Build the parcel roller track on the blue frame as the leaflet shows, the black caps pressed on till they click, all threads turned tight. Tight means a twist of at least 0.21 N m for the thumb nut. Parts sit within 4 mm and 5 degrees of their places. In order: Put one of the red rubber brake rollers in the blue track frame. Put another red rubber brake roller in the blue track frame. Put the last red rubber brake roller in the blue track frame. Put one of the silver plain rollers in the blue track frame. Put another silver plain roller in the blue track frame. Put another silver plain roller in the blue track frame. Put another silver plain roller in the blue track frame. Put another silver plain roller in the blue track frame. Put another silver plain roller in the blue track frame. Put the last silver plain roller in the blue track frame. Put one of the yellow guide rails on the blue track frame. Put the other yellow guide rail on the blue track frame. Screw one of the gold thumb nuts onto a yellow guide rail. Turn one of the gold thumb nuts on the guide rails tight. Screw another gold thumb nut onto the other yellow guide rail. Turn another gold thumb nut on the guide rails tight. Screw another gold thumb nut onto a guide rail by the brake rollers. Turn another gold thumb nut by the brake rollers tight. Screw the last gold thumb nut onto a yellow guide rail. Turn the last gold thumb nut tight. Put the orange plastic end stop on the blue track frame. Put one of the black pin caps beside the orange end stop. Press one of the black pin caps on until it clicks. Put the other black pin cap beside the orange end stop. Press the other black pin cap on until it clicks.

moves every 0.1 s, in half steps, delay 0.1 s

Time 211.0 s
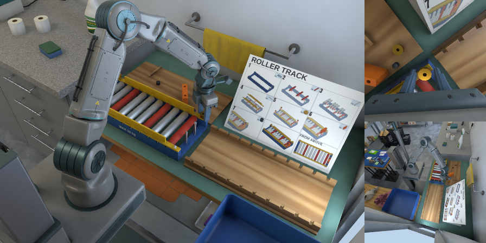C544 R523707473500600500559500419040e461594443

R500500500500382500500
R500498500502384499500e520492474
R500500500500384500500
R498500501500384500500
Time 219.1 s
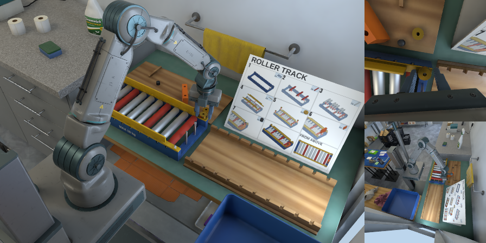C544 R523708473500600501598500479040e466592437

R500500500500378500500
R500500500500380500500
R500500500500380500500
R500500500500384500500
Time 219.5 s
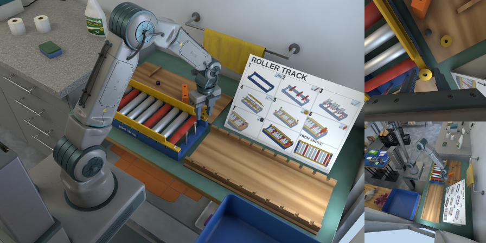C544 R523708473499600500572500570040e473592430

R500500500500412500500
R500500500500444500460
R500500500500474500500
hold
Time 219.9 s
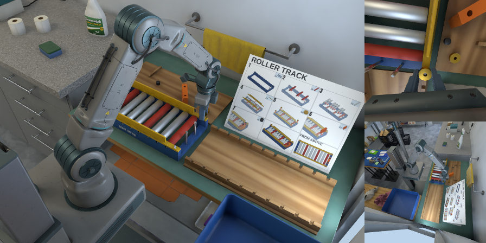C544 R523708473499600500533500594027e475592427

hold
R500500500500500500500
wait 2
R500500500500548500500e485498517
R500500500500596500500
R500500500500618500500
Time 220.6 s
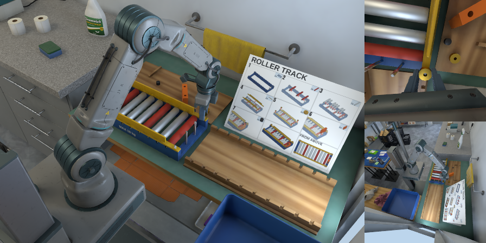C544 R523708473499600500543500590027e474592428

R500500500500620500500
R500500500500620500500
R500500500500618500500
R500500500500618500500
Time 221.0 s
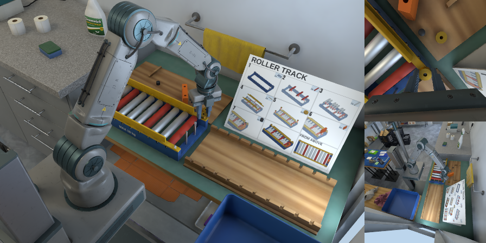C544 R523708473500600501597500526027e469592433

R502500499500620500500
R502500499500620500500e473508534
R502500499500620500500
R500500500500620500500
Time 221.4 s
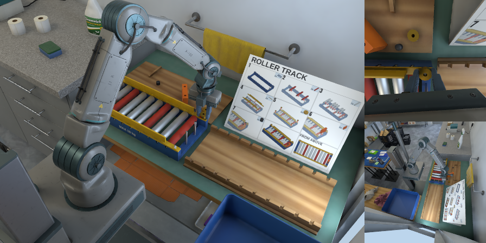C544 R523708473500600501576500435027e463593441

R499500498500618500500
R499500498500618500500
R499500498500620500500
R499500498500620500500e471520538
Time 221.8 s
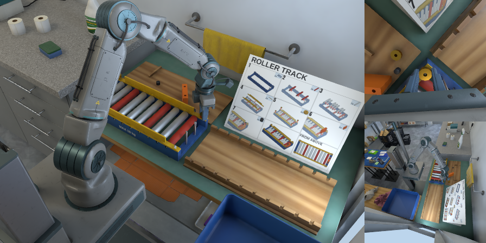C544 R523708473501600500501500400027e457596447

R499500498500618500500
R499500498500618500500
R499500498500620500500
R499500498500620500500
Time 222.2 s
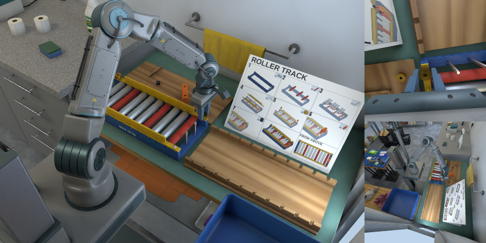C544 R523708473500600500432500426027e453599453

R499500498500620500500e474532538
R499500498500620500500
R499500498500616500500
R499500498500602500500
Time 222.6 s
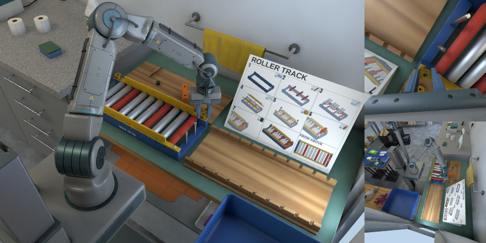C544 R523708473500600500401500514027e446607462

R499500498500584500500
R499500498500566500500
R499500498500548500500e491520517
R499500498500528500500
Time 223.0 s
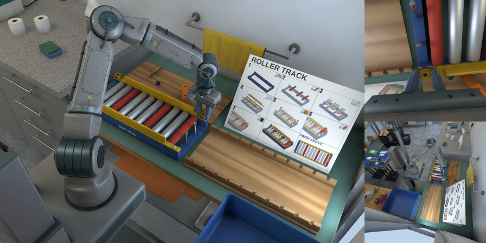C544 R523708473500600500424500565027e444612466

hold
hold
R499500498500518500500
R499500498500534500500
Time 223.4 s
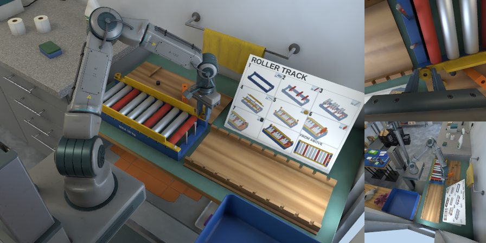C544 R523708473500600500430500572027e443613467

R499500498500528500500
hold
hold
R500500500500504500513
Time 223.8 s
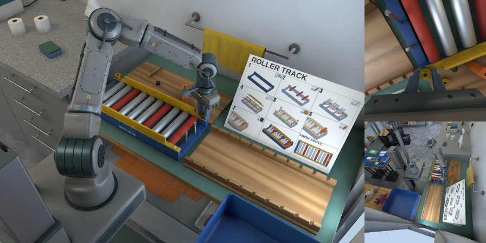C544 R523708473500600500441500581027e443613467

hold
hold
hold
hold
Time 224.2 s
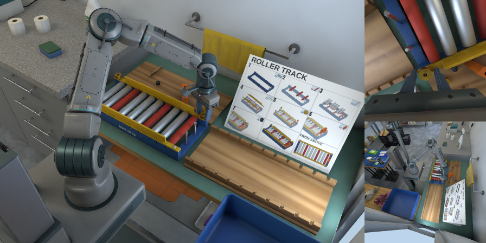C544 R523708473500600500442500582040e443614468

hold
R500484500500492500500
R500466500500478500500
R498444501500454500500
R500426503500432500500
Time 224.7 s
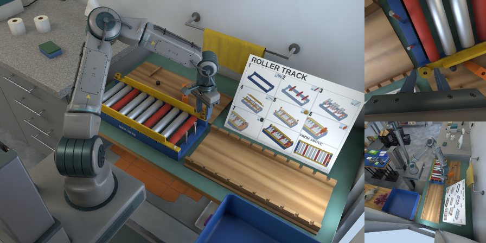C544 R523703473500600500434500575040e442609464

R501412507500414500500
R503406510498402501500
R506406521498398501500e508454451
R510412533500400500500e512466460
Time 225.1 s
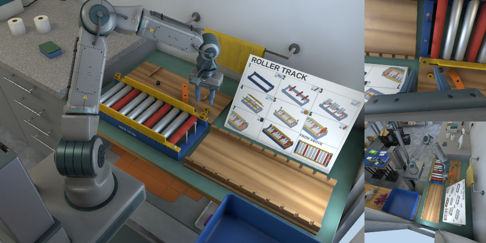C544 R523685475500600500402500521040e442598453

R512438549500406500500e520486477
R515470559500412500500e529504495
R514518560500412500500e534516511
R512556554500408500500e536522517
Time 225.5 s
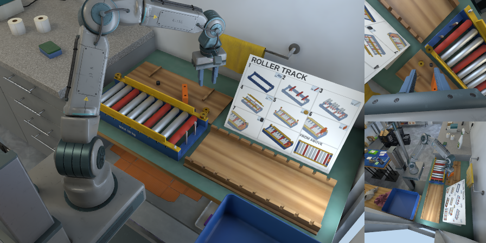C544 R526674485501600500411501455040e447597452

R509582538500402500500e536524517
R507592525500398500500e537524515
R504596515500398500500
R503596510500400500500
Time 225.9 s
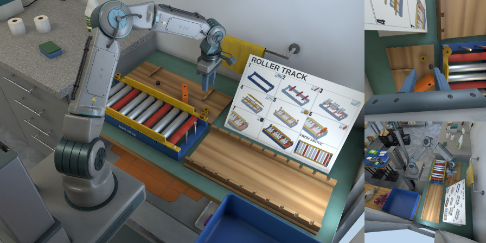C544 R527691493501600500462500408040e455602455

R502588506501408502500
R500578503501420502500
R498560501502442499500
R498546501502462499500
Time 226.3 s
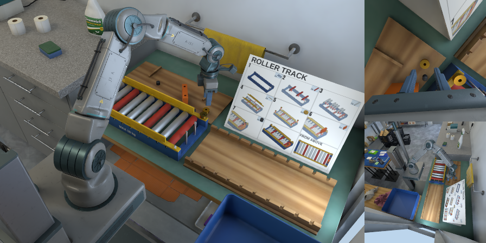C544 R528709494500600500523500403040e463606456

R500524500500480500500
hold
hold
hold
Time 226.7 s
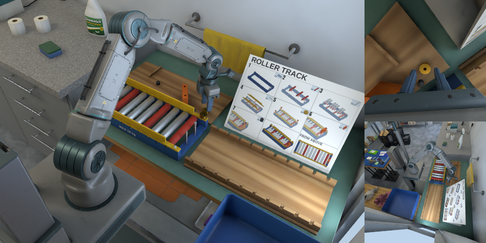C544 R528714494500600500535500406040e464607456

R500508500
R500516500
R500526500
R500530500
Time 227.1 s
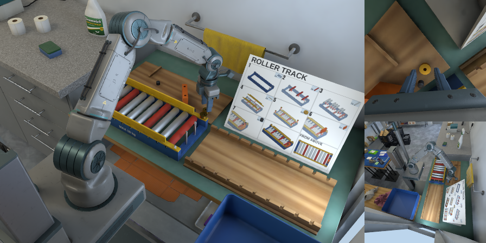C544 R528716494500600500535500406040e465609457

R500528500
R500518500
R500508500
R500502500
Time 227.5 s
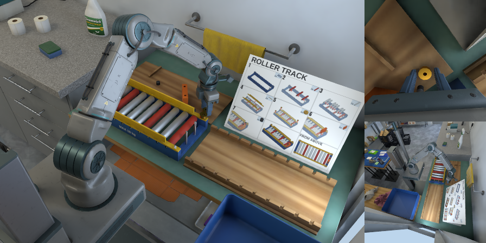C544 R528721494500600500535500406040e466611458

hold
R500500500500500500460
hold
hold
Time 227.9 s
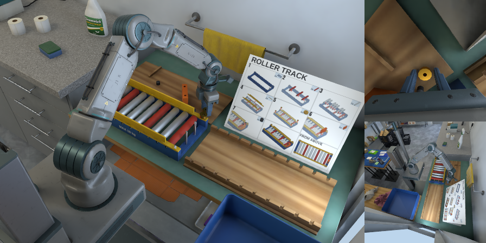C544 R528721494500600500535500406028e466611458

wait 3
R500486500500496500500
R499470498500488500500
R497446492500460500500e489466476
R491428482500430500500e488452459
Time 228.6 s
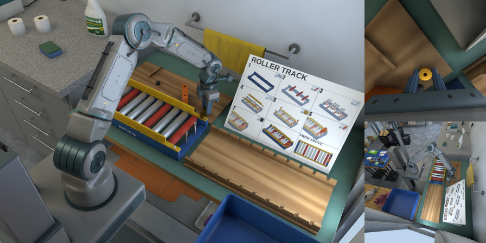C544 R527717494500600500541500409028e465607456

R483422465500408500500
R474428450500400500500
R468442436500396500500
R462458428500394500500
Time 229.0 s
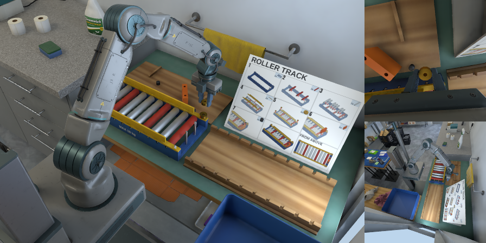C544 R523702486500600501589500454028e463594441

R459472421500394500500
R456482418499396498500
R455490416497396500500
R455496416498394501500
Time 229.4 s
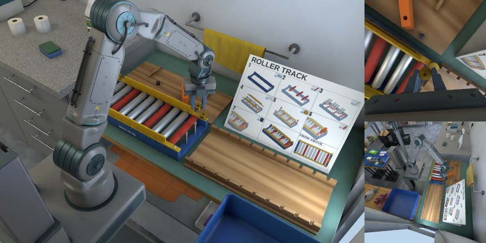C544 R515697469500600501596499527028e459583424

R456500418498394501500
R455502416500394500500
R455504416500394500500
R455508416498396501500
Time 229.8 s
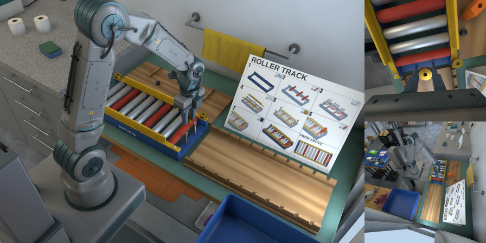C544 R506697451500600501550499586028e454578410

R459516421498398501500
R460522429500406500500
R474526450500434500500
R486524473500464500500
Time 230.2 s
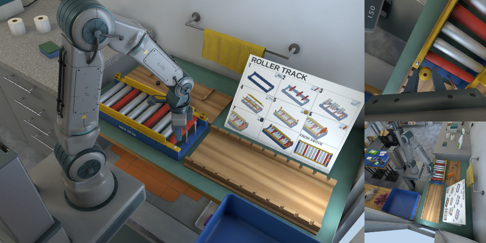C544 R498700437499600500490500599028e451576403

R495516491498484501500
hold
hold
R500500500
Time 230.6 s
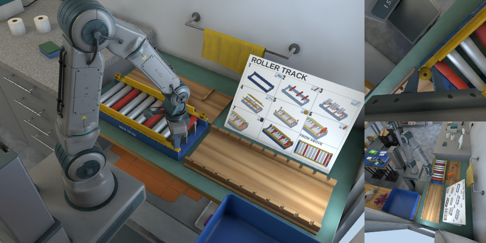C544 R496703433499600500473500596028e452576403

hold
R500506500
R501510502500500497500
R501516502
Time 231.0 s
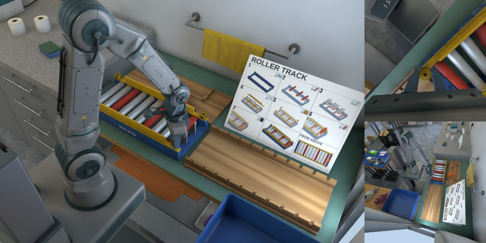C544 R496705433500600500473500596028e452576404

R500516500
R500512500
hold
hold
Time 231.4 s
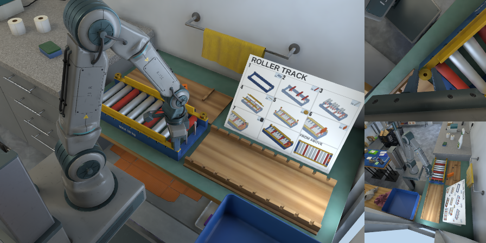C544 R497707433500600500473500596028e454577405

R500502500501548502500
R500502500501598502500e494500515
R500500500500622500500
R500500500500624500500
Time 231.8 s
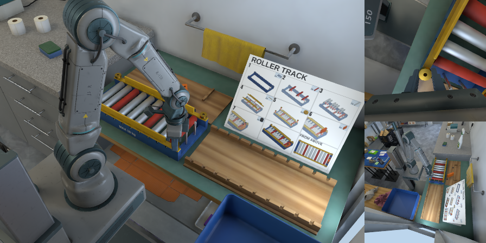C544 R496707433500600500528500596027e453577407

R500500500501624502500
R500500500500622500500
R500500500500622500500
R500500500501622502500
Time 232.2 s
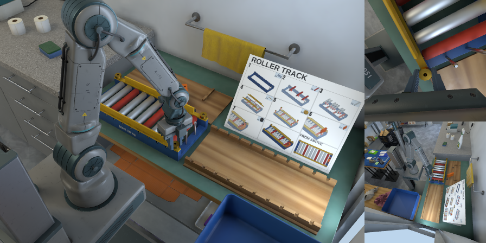C544 R496707433500600500592500540027e451577409

R502500499500622500500
R502500499500622500500
R502500499501624502500
R502500499500622500500
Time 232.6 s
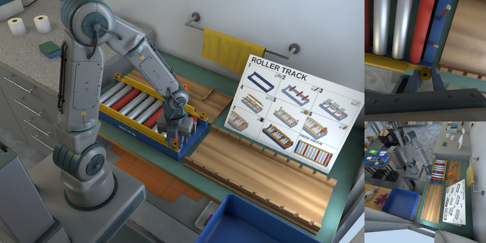C544 R496707433500600500589500454027e450577411

R502500499500622500500
R502500499500622500500
R500500497500624500500e486504524
R500500497500624500500
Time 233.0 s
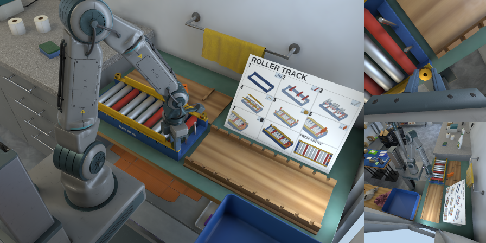C544 R496707433500600500521500402027e448577415

R500500497500622500500
R500502497500622500500
R499502498500622500500
R499502498500622500500
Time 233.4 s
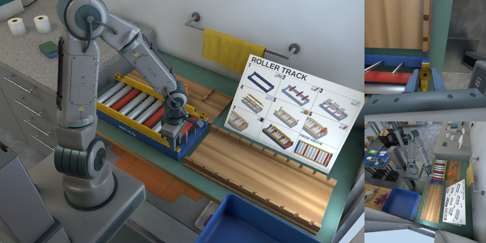C544 R496707433500600500438500422027e445579420

R499502498500622500500
R499502498500624500500
R499502498500624500500e474518551
R499502498500622500500
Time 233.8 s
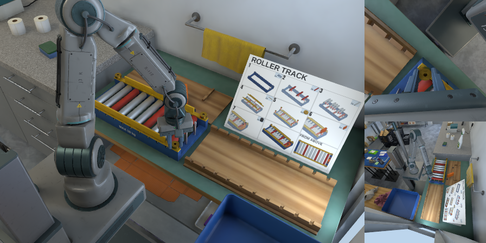C544 R496707433500600500400500499027e440581428

R499502498500622500500
R499502498500622500500
R499502498498622501500
R500502500498622501500
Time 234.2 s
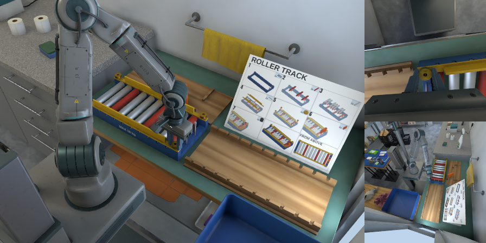C544 R496707434500600501435499576027e434587440

R500502500500622500500
R500502500500618500500
R500502500498590501500
R500502500500556500513e485538542
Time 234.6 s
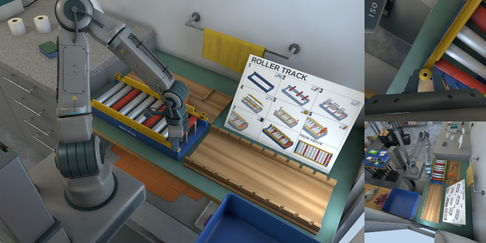C544 R497707434500600501503499600027e429594450

R500502500500526500500
hold
hold
hold
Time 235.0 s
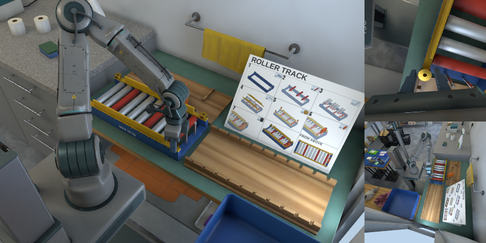C544 R497707434500600501521499598040e427599456

hold
R500498500500450500500
R499498498500400500500
R499498498500378500500
